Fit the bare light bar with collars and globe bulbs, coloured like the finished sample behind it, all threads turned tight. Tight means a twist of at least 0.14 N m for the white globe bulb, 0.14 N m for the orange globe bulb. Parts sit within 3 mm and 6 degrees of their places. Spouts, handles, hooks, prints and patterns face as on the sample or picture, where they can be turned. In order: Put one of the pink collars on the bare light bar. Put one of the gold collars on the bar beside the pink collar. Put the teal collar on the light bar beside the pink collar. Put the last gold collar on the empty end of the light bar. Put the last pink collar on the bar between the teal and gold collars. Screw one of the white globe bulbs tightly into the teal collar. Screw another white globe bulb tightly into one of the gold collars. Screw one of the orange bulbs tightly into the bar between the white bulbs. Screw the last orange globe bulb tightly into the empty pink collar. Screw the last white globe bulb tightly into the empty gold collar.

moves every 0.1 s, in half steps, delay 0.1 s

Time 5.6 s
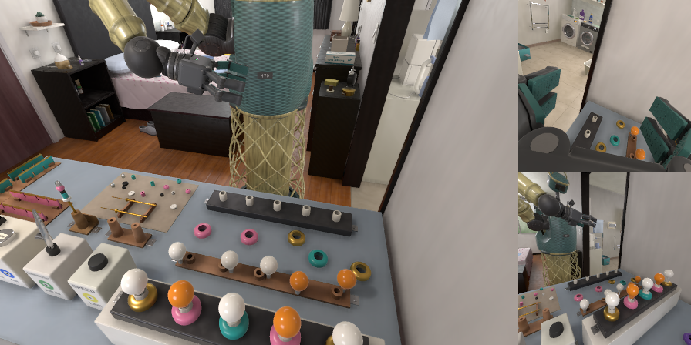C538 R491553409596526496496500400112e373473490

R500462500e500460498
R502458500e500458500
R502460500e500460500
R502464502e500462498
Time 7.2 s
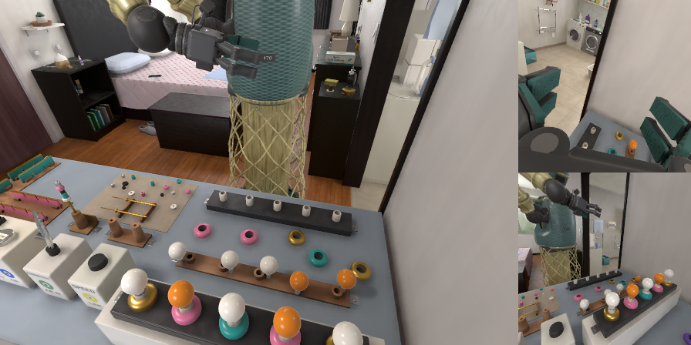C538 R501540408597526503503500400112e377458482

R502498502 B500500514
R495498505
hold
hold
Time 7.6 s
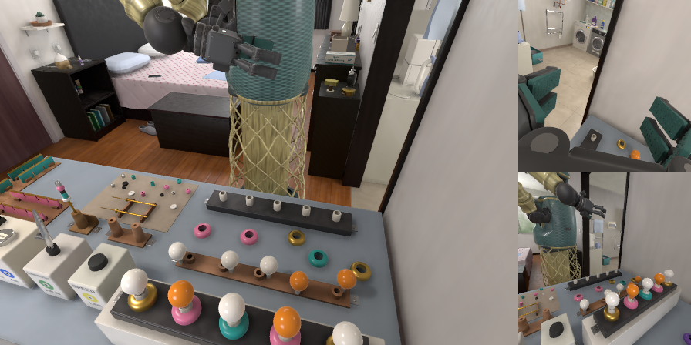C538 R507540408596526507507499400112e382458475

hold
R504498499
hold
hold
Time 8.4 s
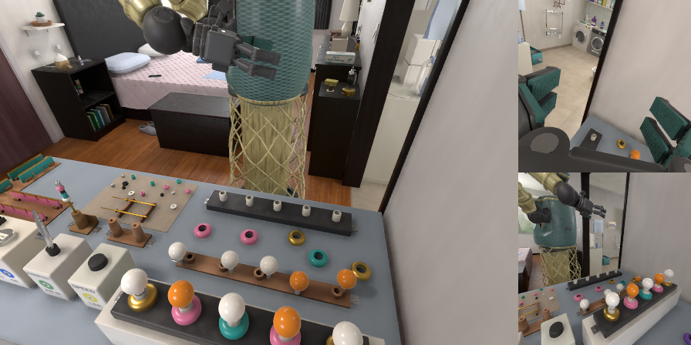C538 R507540407596526507507500400112e382458475

R504506497500502502500
R505512495502504502500e497508494
R509518495503504504500e494516489
R511524494503506504500e494520487
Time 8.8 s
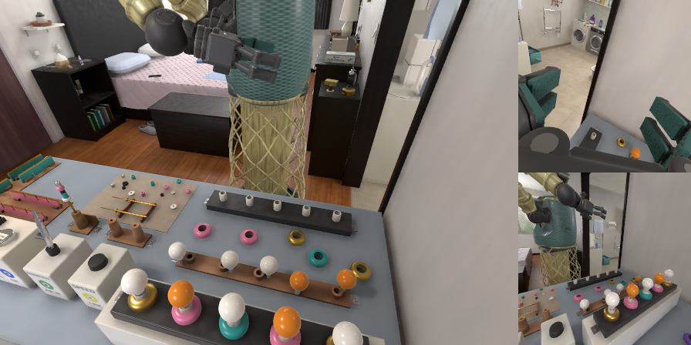C538 R508542407596527505505501400112e382458475

R513530490503508506500e495522483
R514536488503510506500e495526481
R516542487505512507500e494530477
R518546487505514507500e492534477
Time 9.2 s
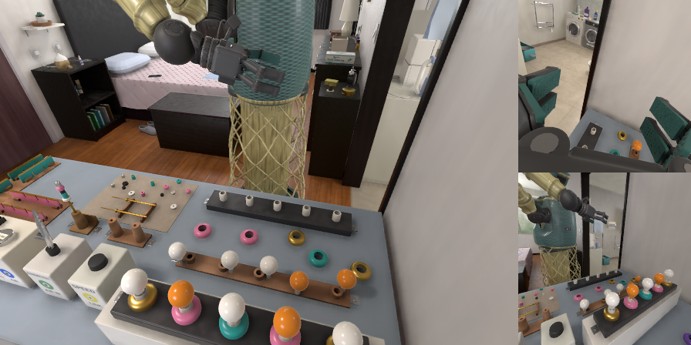C538 R511549405595531500499503400112e381463471

R518548485505514509500e492538475
R518552485505516509500e490544473
R516556483507518509500e490546473
R514560484507520509500e490552473
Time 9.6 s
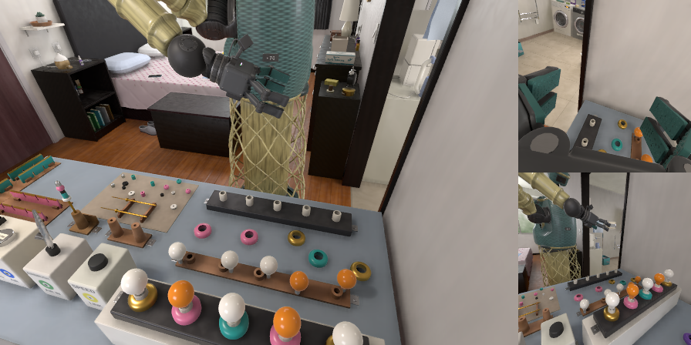C538 R515562401592538490486508401112e379474464

R514560484506520511500e488556474
R509560482506522511500e488558474
R507560483508524511500e488560475
R506560485508524511500e485562478
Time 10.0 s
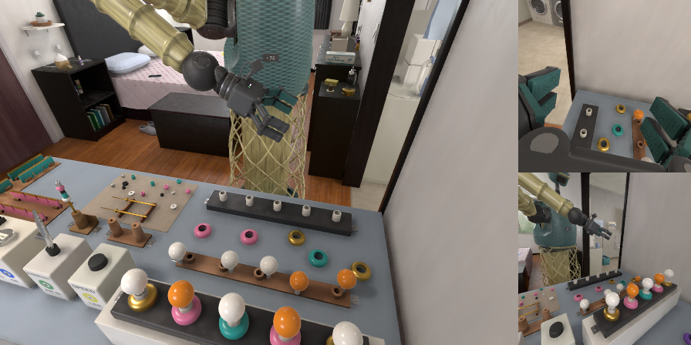C538 R517573397587545479471511405112e377483459

R502560486508524511500
R496560484508526511500
R492560485506528511500
R488556488506528511500
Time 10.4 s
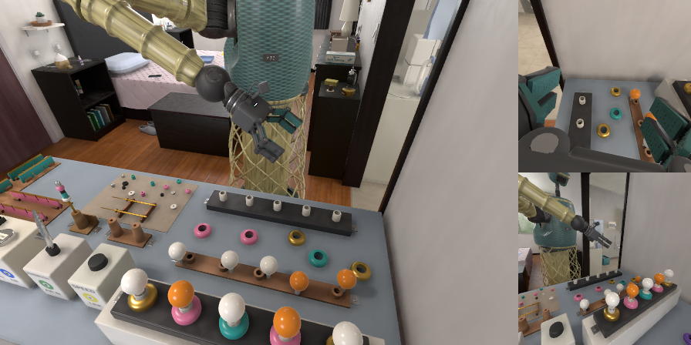C538 R517588393576554465451513414112e374501453

R482554489506528511500
R480550491506528511500
R476550491508530511500e487568494
R472546492505530509500e484572498
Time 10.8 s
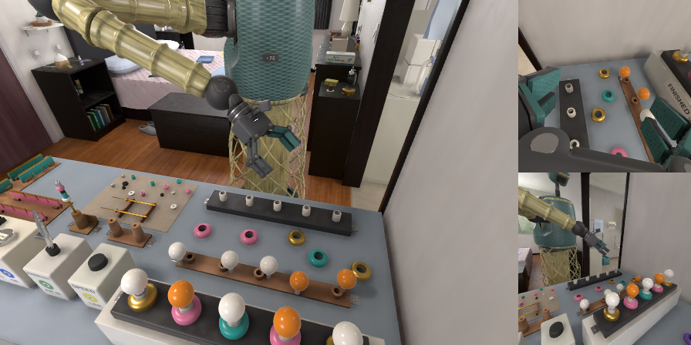C538 R513598391564561454435513425112e372511452

R469544495505528509500e486568500
R467540497505528509500e486564502
R465538499506528511500e492560501
R466536501505526509500e492552503
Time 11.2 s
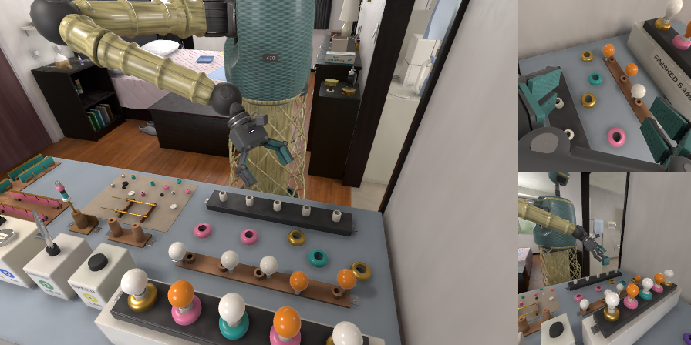C538 R505608390549568445419510442112e369525452

R464532501503526510500e489550506
R462528502503524510500e491548505
R464526503503522508500
R466522505503520508500e495538507
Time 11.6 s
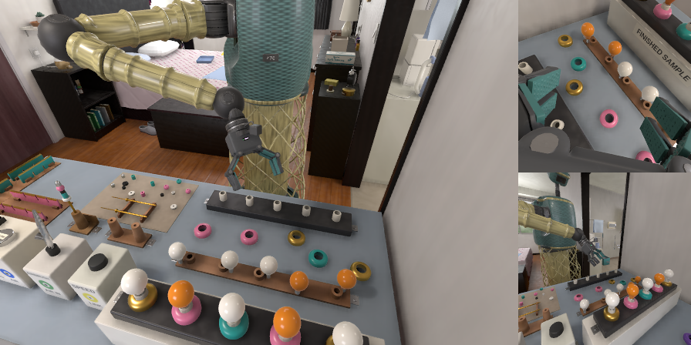C538 R497614390533573440409506458112e367537453

R471518506503518508500e491542509
R473516506503516506500e493534509
R475514506501514506500e495526507
R479512505501512506500e497520505
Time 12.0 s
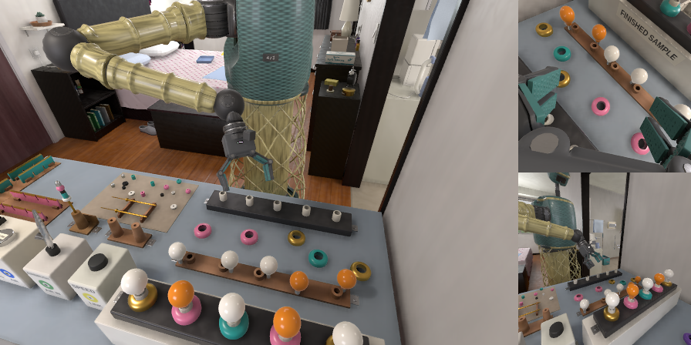C538 R490618392522575438405503470112e365544455

R484508504501510504500e500514502
R490504502500508502500e498512502
R494504503e498508502
R496502503500502502500e500502500
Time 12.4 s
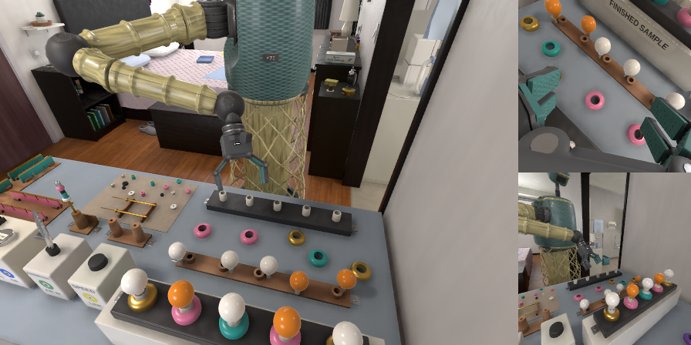C538 R487620393515576437403501477112e365548456

hold
R502500500
hold
R502500500500500500468
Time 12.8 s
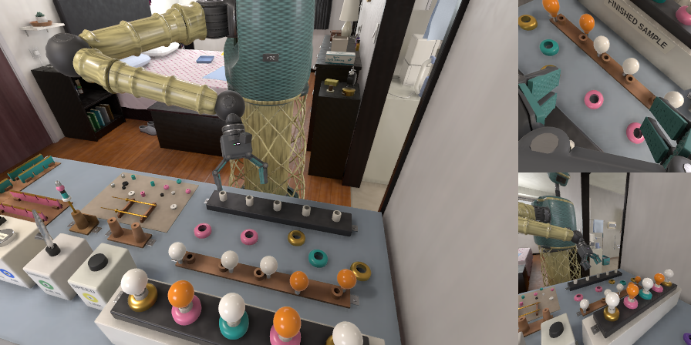C538 R487620393514576437403500477112e365548456

R503512495
R506530487
R509552476
R514570470500498500500
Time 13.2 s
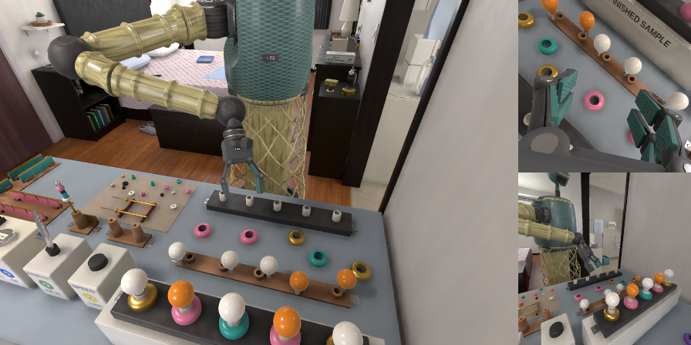C538 R488627390514576437403500477080e367551454

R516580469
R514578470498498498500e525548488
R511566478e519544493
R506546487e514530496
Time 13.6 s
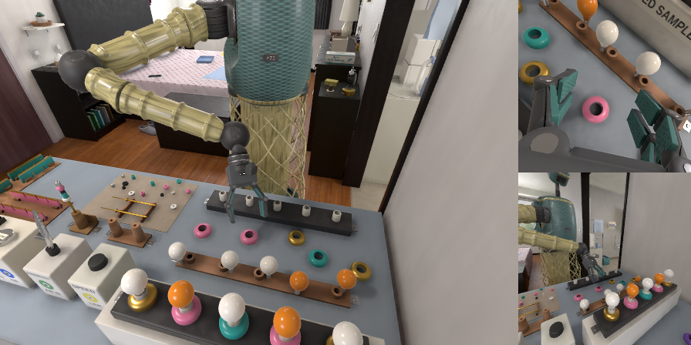C538 R490641384515576437403500476080e371558451

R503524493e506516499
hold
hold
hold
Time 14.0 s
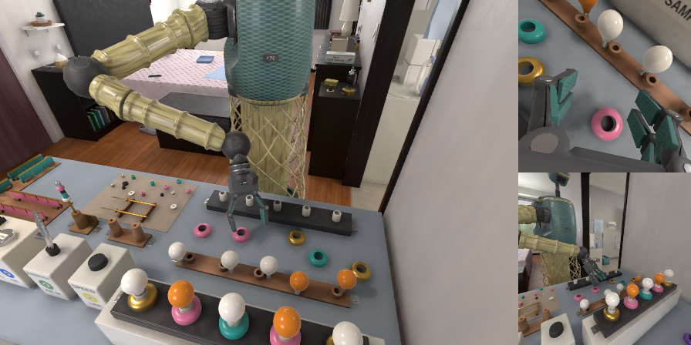C538 R491646383516576437403500476080e373562451

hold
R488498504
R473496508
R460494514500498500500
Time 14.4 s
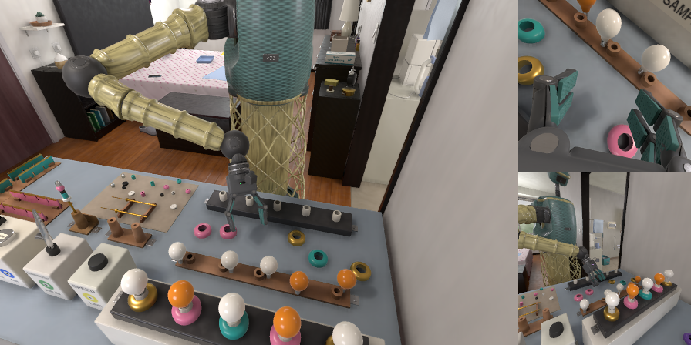C538 R489646383516576437403500476080e372562451

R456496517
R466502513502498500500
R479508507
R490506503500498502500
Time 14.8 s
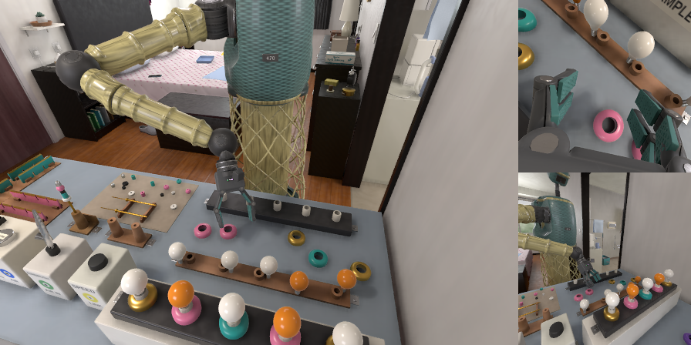C538 R481646386517576437403501475080e365559457

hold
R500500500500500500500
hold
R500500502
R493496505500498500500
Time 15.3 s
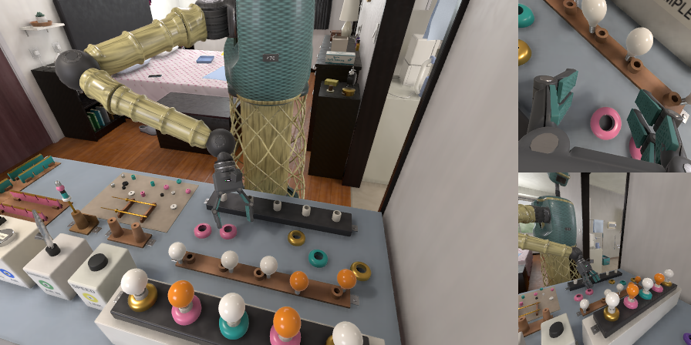C538 R480646386517576437403500474080e364559458

R483492507500494500500
R484492504500488500500
R488496504500480500500
R492498503500472500500
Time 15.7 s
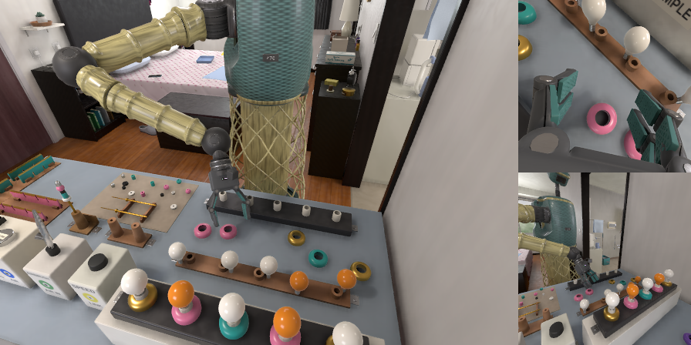C538 R477645387521576439405500468080e360556462

R492498503500468500500
R490500503500468500500
R493504505500470500500
R496504503500476500500e493484507
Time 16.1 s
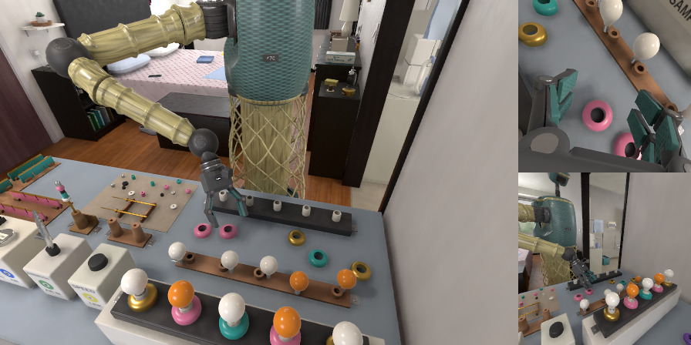C538 R475645388534576445415500447080e356550465

R498506500500484500500
hold
hold
hold
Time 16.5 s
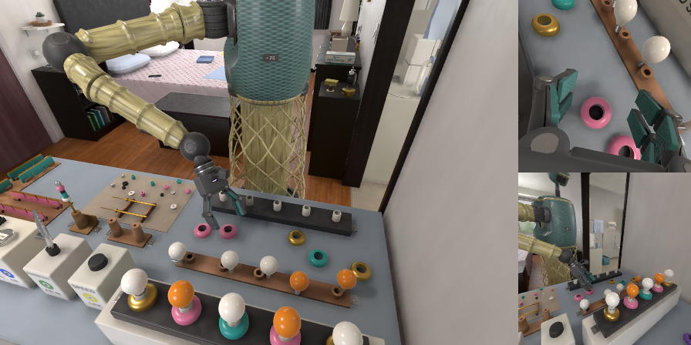C538 R475646388540576448421500439080e356549466

hold
hold
R504500501
hold
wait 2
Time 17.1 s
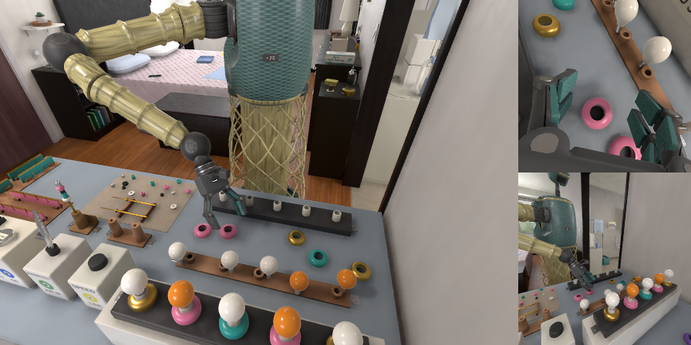C538 R475647388539576448421500439080e356549465

R500514500
R498530500
R498540500
R500540500
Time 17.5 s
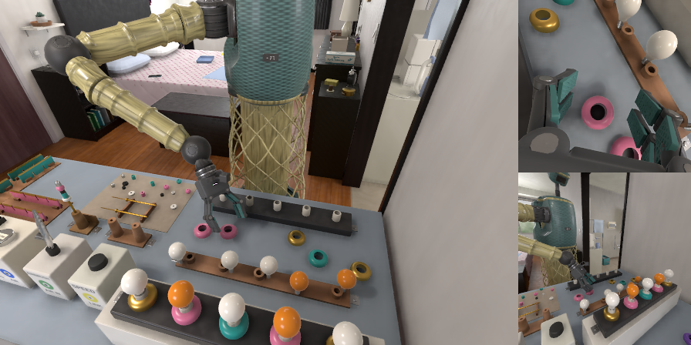C538 R475651388539576448421500439080e356551465

R500532500
R500520502
R500508502
R502502500
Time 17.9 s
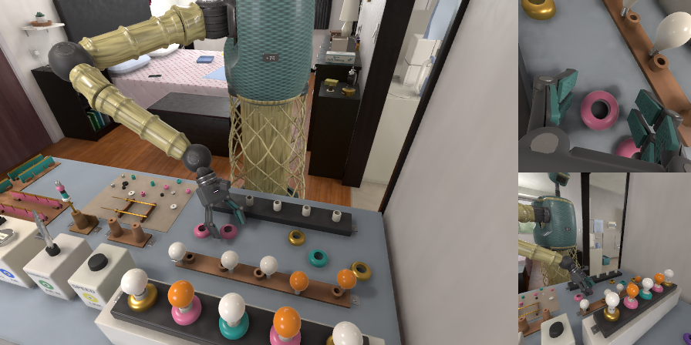C538 R475657388540576448421500439080e357555465

hold
hold
R500500502502500500467
hold
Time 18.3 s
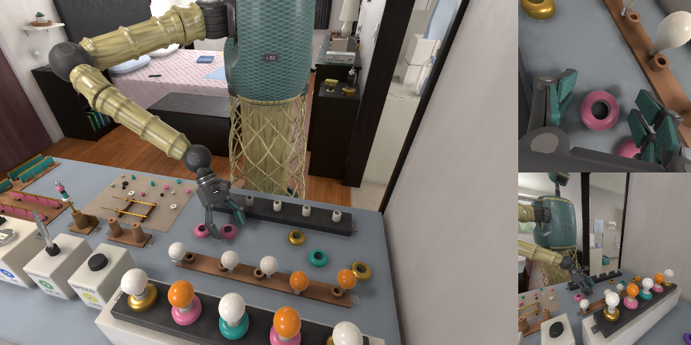C538 R475657388539576449421500439080e358555464

hold
hold
hold
hold
R502496500498500500493
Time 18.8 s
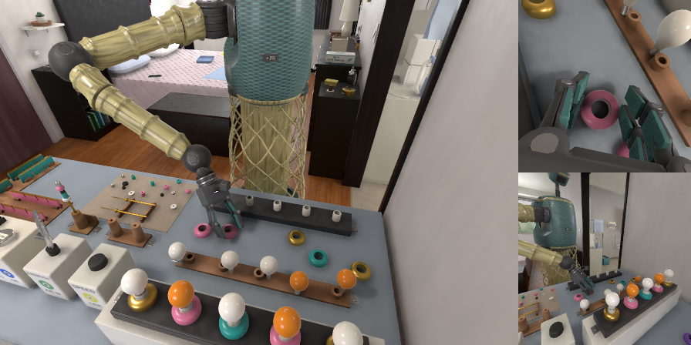C538 R475657388540576449421501439053e358555464

R502478500498500500504
R504456501
R521436505
R544428510
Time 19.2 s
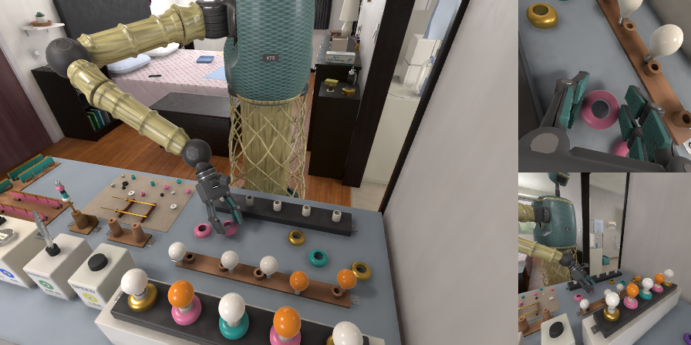C538 R477649389540576448421500439053e357551464

R569440514
R590460519e543500453
R600478521e555520447
R600490521e564524444
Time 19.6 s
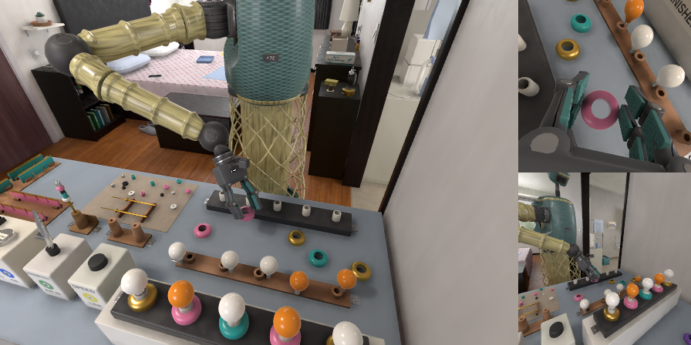C538 R494639392539576448421500439053e365549455

R603496523e570526443
R605498523500498500500e572528444
R602500521
R600502521
